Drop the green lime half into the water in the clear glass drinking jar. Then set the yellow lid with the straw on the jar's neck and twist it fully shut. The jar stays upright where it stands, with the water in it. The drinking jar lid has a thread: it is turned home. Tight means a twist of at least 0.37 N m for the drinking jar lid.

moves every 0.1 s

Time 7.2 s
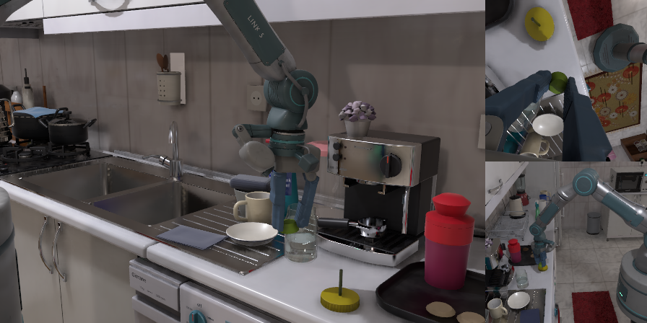C512 R519583475495600498403495476027e462451441

R514481549500485500500
R514481550501485500500
R514481549501486500500
R513484547501487499500
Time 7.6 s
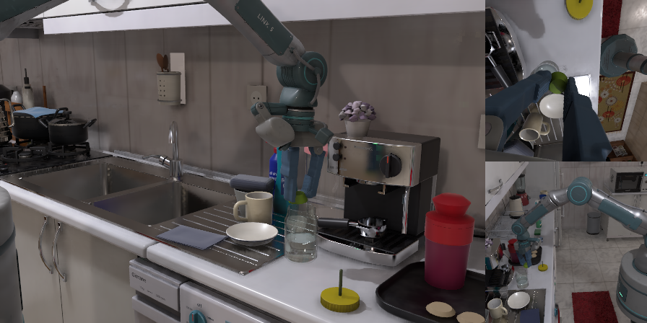C512 R526575496495600497411494456027e462459451

R509497534501490499500
R505509520501494499500
R502509507
R499503502501499500500
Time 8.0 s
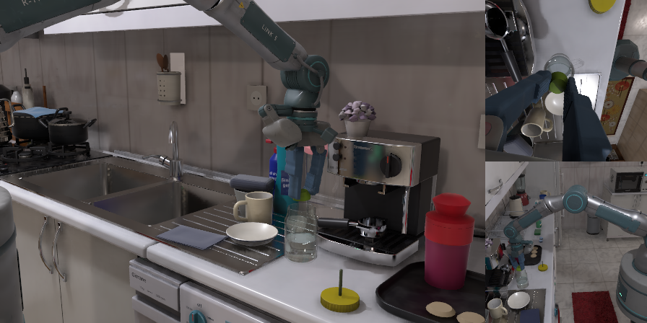C512 R528578504496600497414495449027e463467456

hold
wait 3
R499499499
hold
hold
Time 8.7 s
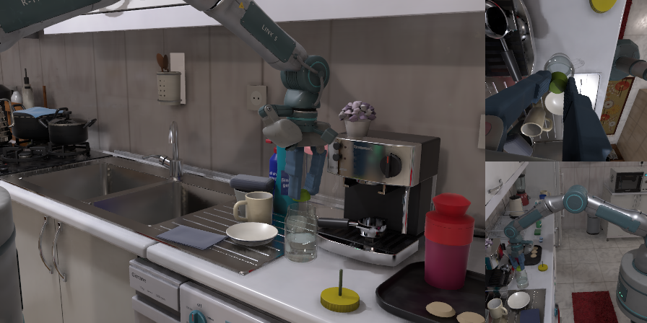C512 R528578504495600498415495448027e463467456

R499498499
hold
hold
R499505498
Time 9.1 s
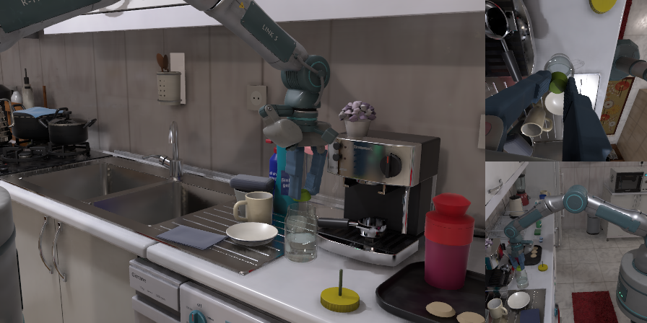C512 R529578504495600498415495448027e463467456

R500510497499500500523
R500509498
hold
hold
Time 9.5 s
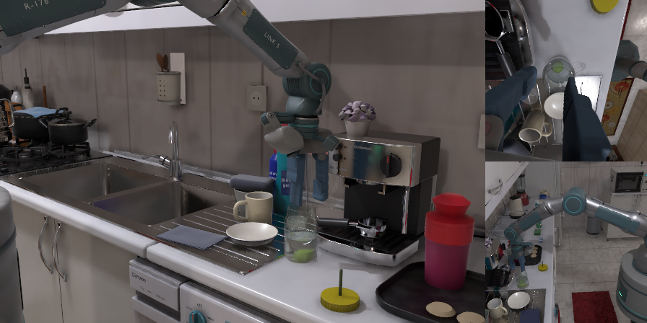C512 R529581503495600497415494448050e464470456

hold
hold
hold
R499491495500499500530
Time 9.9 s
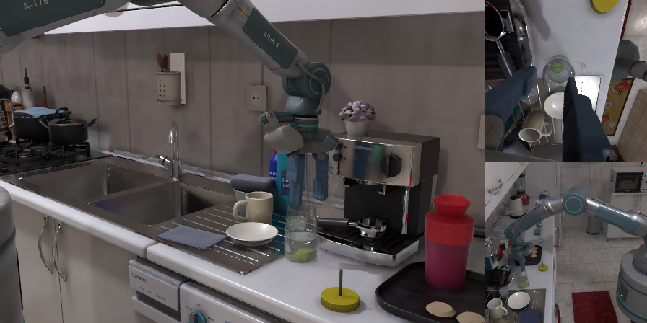C512 R529581503495600497415494448050e464470456

R500486488500498500500
R503493473500494500500
R506508460499491501500
R508515454499489502500
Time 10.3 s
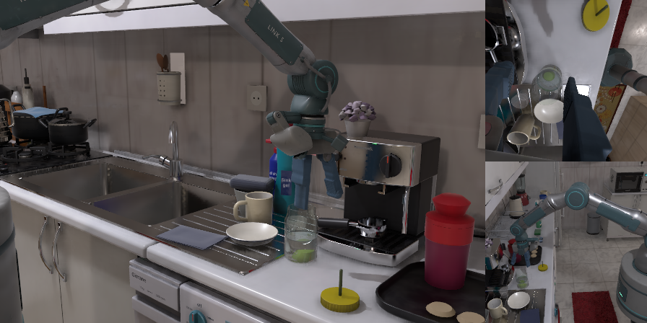C512 R531581491495600496420493440080e465465451

R508516454498488501500
R507516453498488501500
R506516454498489501500
R506516453498489501500
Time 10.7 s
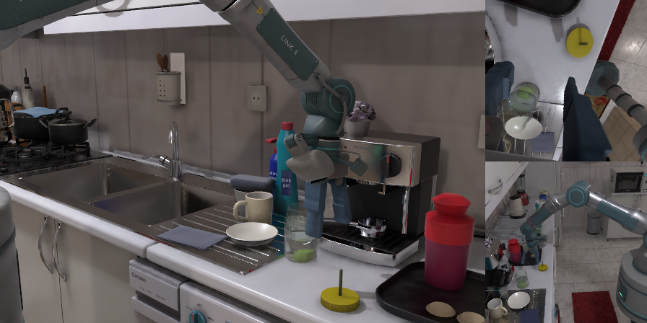C512 R535588471494600493432490427080e470466443

R507515454499489501500
R507515454499489501500
R507514457498489501500
R504511466498491501500
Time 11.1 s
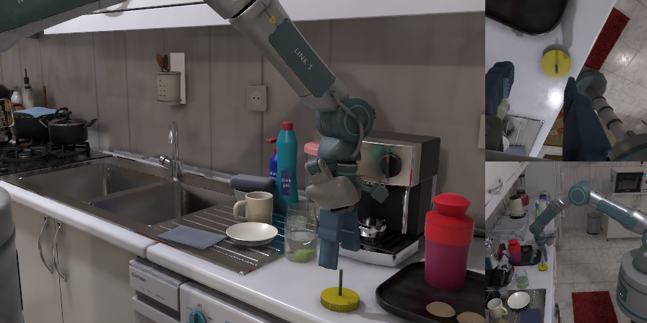C512 R539595452493599490445488417080e475468434

R502508476499494500500
R500503488
hold
R499498500
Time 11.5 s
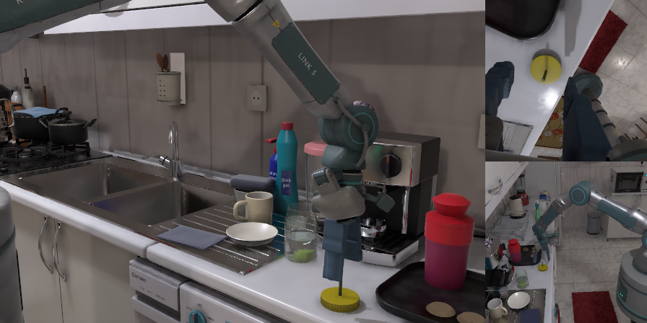C512 R539597448493599489448487416080e476469431

hold
R499500499
R499508500
R499518500499500500500
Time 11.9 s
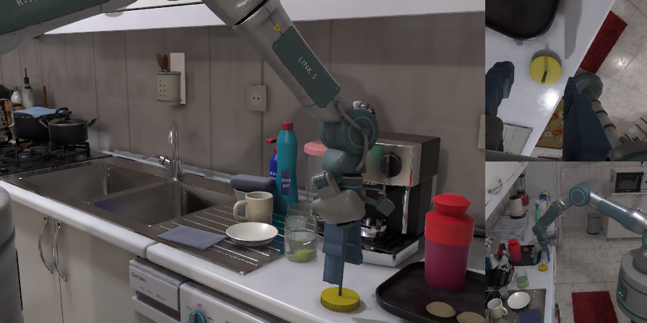C512 R539600448493599489448487416080e477470432

R499524500
R498524500
R498521500
R498518500
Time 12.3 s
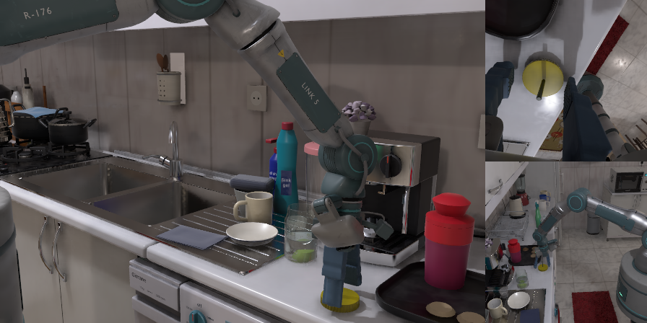C512 R539610448493599488448486416080e479478433

R498511500
hold
R499498500
R499498500500500500472
